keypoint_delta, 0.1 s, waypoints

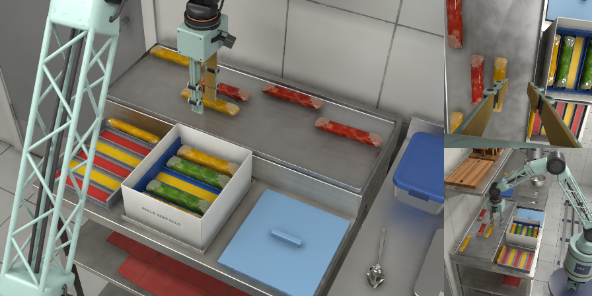R -50 1050 1295, -1 100 -2, -52 -2 -85, 54. Base. Camera 1209, 0 69 72, 100 0 0

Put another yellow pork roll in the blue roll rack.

R512509556501498504500501505 B500500500
